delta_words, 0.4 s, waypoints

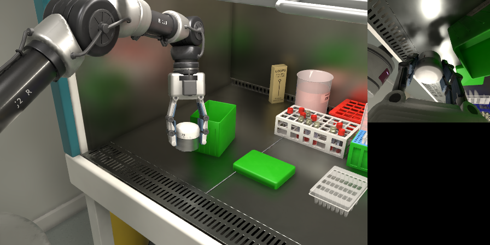R -3 474 836, -1 94 -35, 98 7 18, 61. Camera 562, -1 46 89, 100 3 0

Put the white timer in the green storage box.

R right 31 up 60 away 18 tipnear 2 ccw 18 tipleft 1 close 8
